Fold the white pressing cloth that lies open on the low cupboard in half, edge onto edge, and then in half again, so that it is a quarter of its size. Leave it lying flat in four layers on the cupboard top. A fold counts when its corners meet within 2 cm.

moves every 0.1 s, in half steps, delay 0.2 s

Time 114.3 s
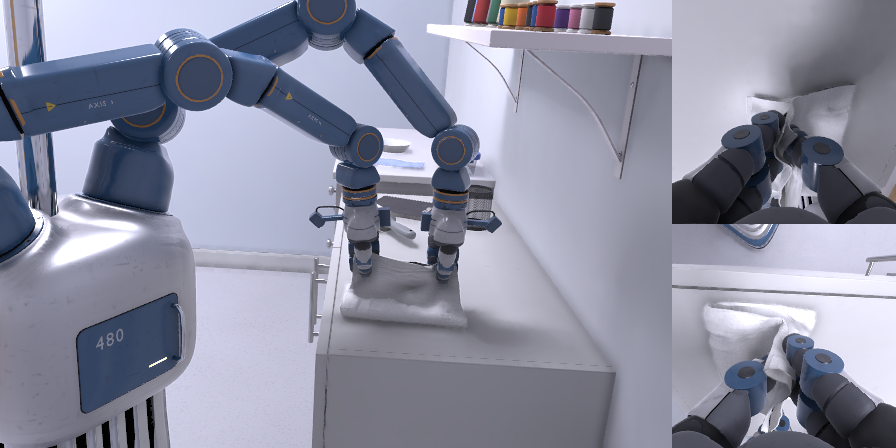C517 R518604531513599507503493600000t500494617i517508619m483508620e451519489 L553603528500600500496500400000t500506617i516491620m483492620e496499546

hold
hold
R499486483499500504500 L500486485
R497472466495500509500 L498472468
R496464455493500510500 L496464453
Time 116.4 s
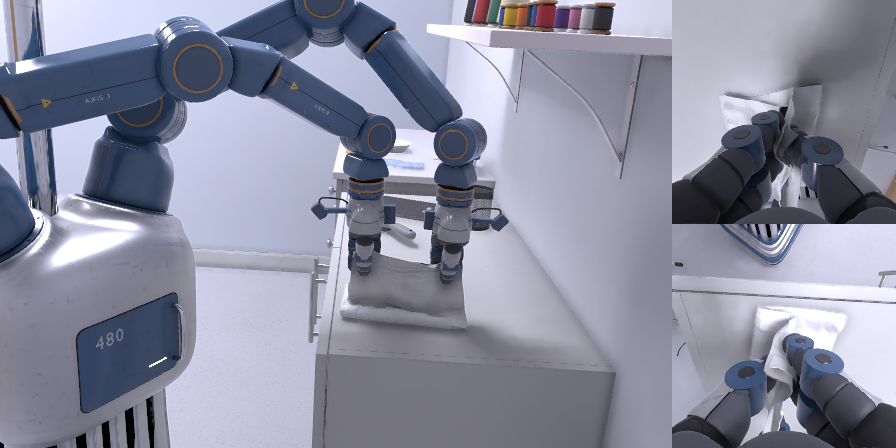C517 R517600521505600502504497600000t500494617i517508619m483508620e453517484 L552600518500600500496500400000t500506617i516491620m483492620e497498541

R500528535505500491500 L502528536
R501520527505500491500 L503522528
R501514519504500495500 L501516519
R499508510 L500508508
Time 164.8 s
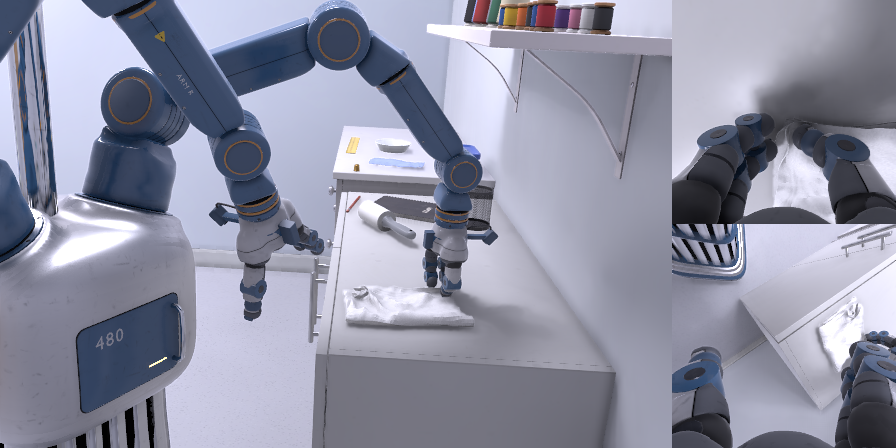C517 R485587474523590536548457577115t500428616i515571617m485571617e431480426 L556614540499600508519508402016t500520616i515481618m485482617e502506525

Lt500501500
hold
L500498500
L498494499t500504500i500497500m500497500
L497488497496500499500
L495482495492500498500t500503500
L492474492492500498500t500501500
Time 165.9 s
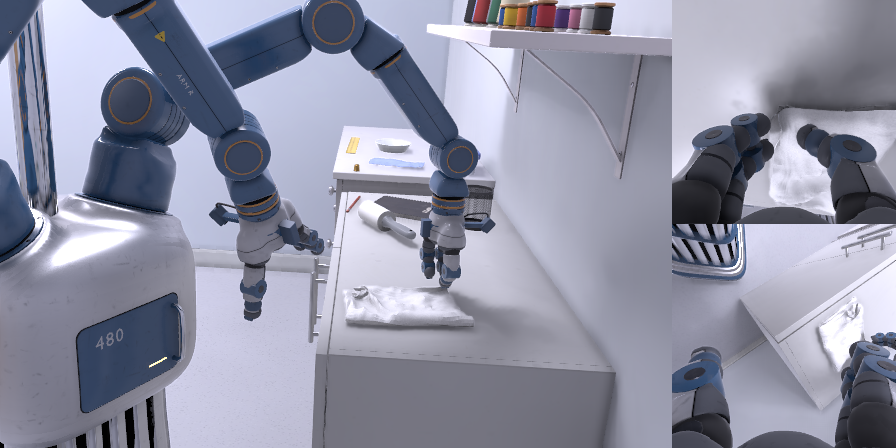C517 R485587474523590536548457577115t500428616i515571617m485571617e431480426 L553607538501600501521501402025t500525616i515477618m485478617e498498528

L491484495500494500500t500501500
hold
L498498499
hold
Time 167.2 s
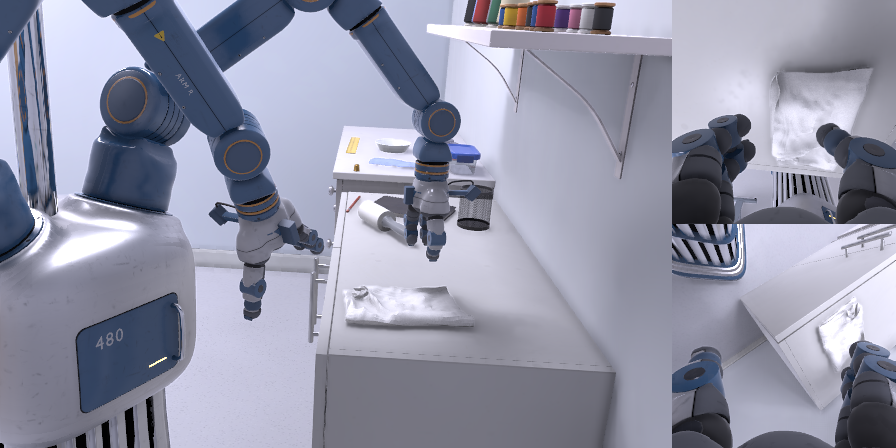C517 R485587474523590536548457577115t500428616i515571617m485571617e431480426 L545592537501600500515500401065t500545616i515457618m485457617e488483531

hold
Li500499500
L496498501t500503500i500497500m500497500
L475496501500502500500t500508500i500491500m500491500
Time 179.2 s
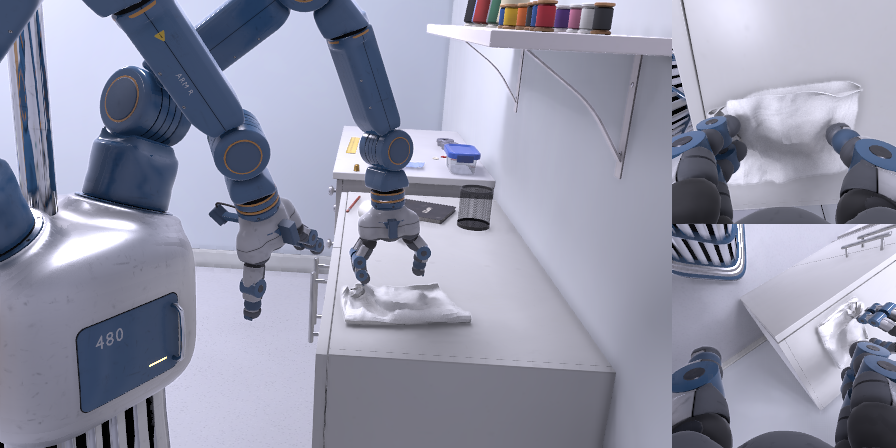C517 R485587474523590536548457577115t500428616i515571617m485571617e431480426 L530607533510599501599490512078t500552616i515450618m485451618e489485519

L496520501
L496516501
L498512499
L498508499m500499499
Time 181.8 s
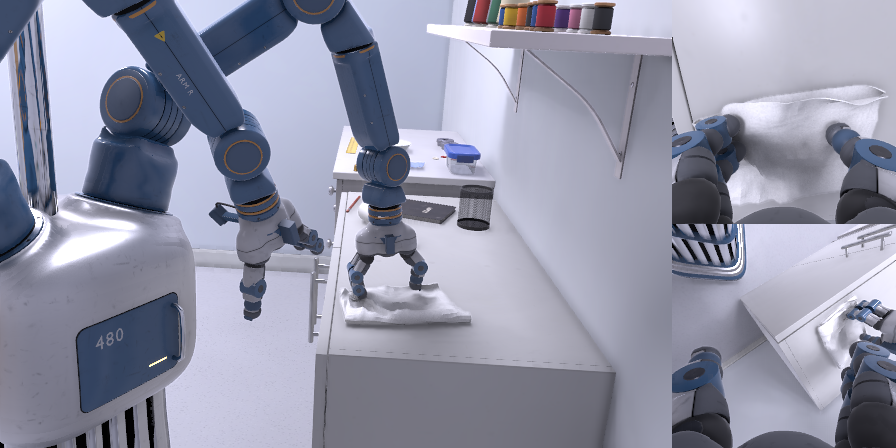C517 R485587474523590536548457577115t500428616i515571617m485571617e431480426 L529612533510599501599490512079t500552616i516450617m485450618e491488520

L500466500i499500500
L500472500
L500478500
hold
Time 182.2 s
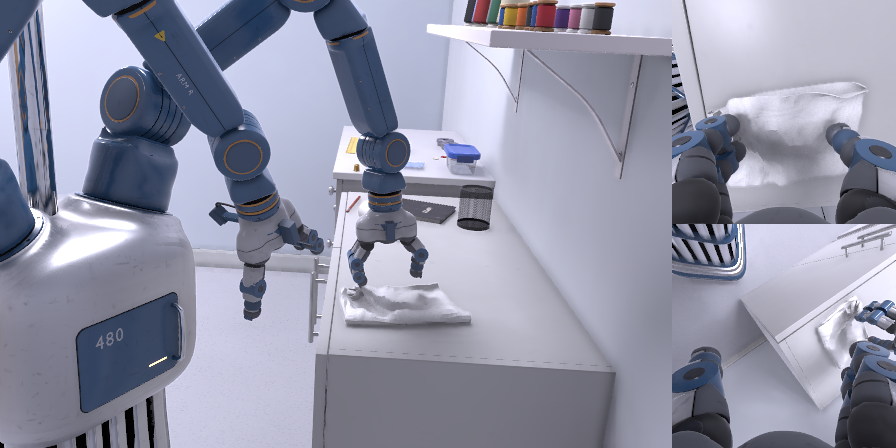C517 R485587474523590536548457577115t500428616i515571617m485571617e431480426 L529605533511599501599489512079t500552616i515450617m485450617e487483519

hold
hold
hold
L492486498499500502500t500506499i500494500m500494500
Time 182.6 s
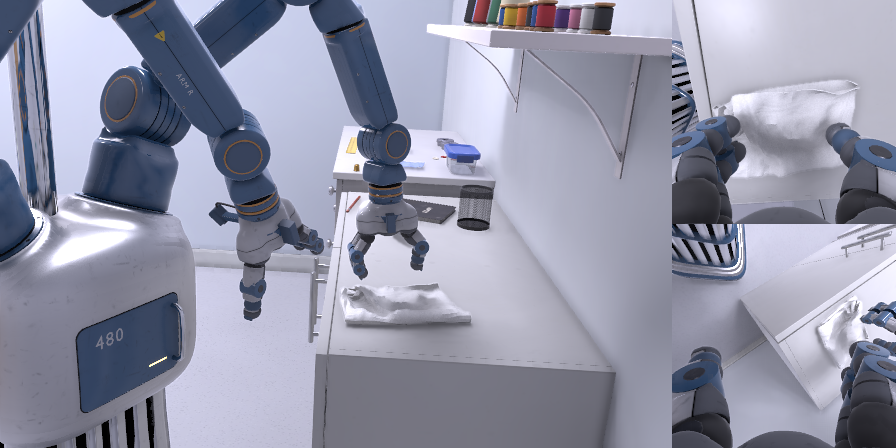C517 R485587474523590536548457577115t500428616i515571617m485571617e431480426 L529603533511599501599489512079t500552616i515450617m485450617e486482518

L485470496t500512499i500488500m500488500
L478462496501500504500t500517499i500486500m500485500
L478460496500500506500t500514501i500486501m500487501e469476477
L477458494498500506500e467476478
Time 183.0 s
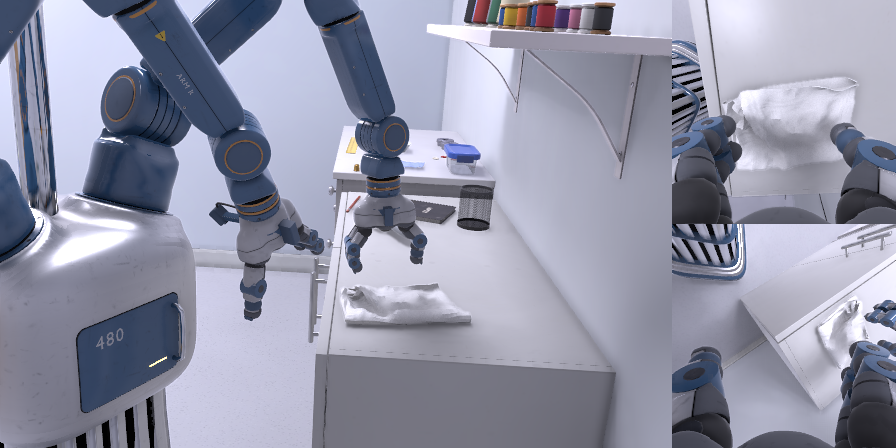C517 R485587474523590536548457577115t500428616i515571617m485571617e431480426 L526598533509600501599491512098t500561616i515441618m485440617e482479516

L477456494498500506500i500493499m500494500e465474478
L477454494501500504500t500503499e465478476
L476456495501500504500t500502499e465478478
L476460495500500506500m500499500e467482478
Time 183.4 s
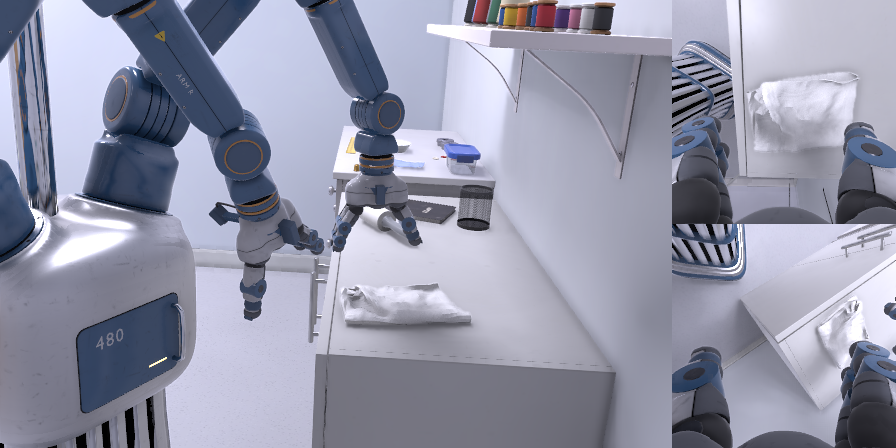C517 R485587475523590536548457577115t500428616i515571617m485571617e431480426 L521588531505600500599495512115t500570616i515431618m485430618e474473511

L481462495498500506500e470488475
L485470496499500504500
L488478497
hold
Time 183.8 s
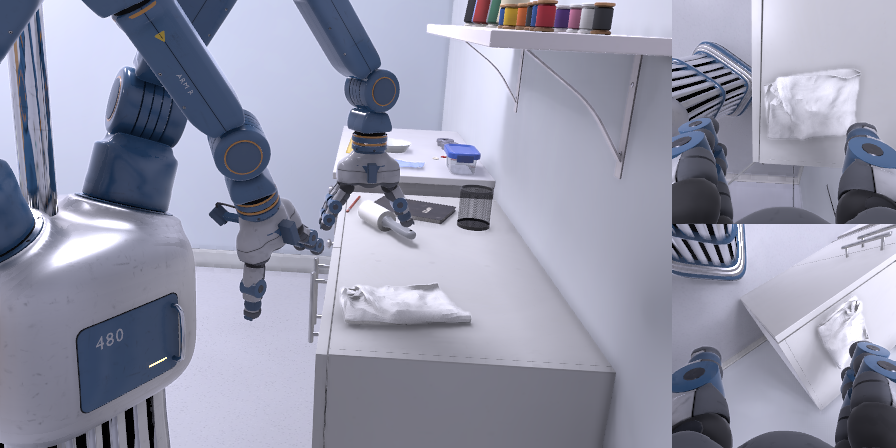C517 R485587474523590536548457577115t500428616i515571617m485571617e430480426 L517580530501600500599499512115t500572616i515430617m485429617e468470507

L498498499
hold
hold
hold
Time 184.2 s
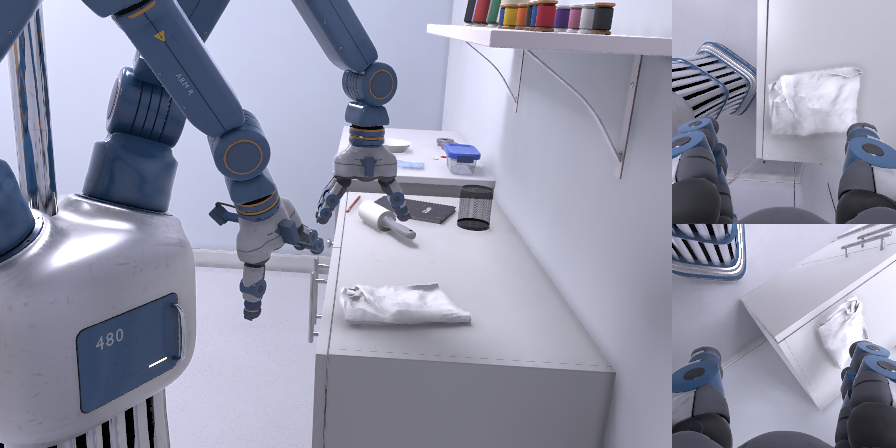C517 R485587474523590536548457577115t500428616i515571617m485571617e430480426 L516578530501600500599499512115t500572616i515430617m485429618e466469507

hold
hold
hold
hold
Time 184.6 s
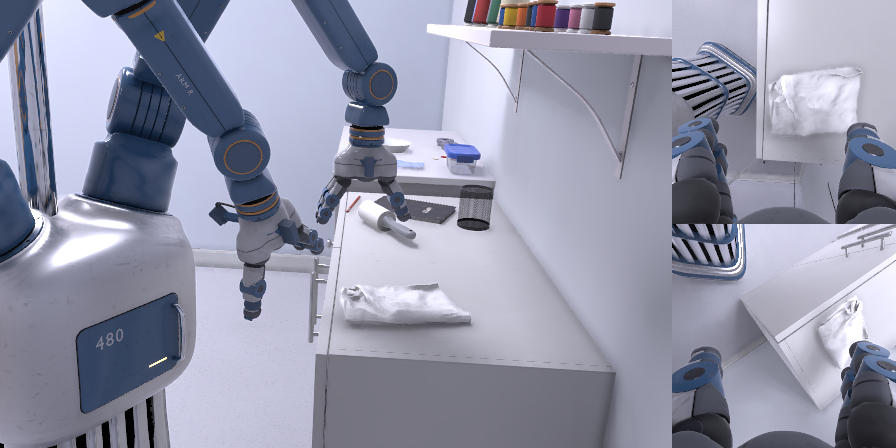C517 R485587474523590536548457577115t500428616i515571617m485571617e430480426 L516578530501600500599499512115t500572616i515430617m485429618e466469507

hold
hold
hold
hold
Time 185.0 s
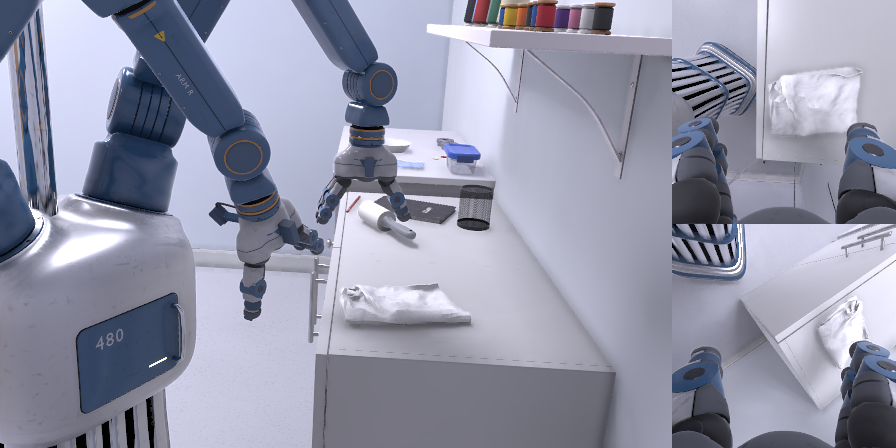C517 R485587474523590536548457577115t500428616i515571617m485571617e430480426 L516578530501600500599499512115t500572616i515430617m485429618e466469507

done
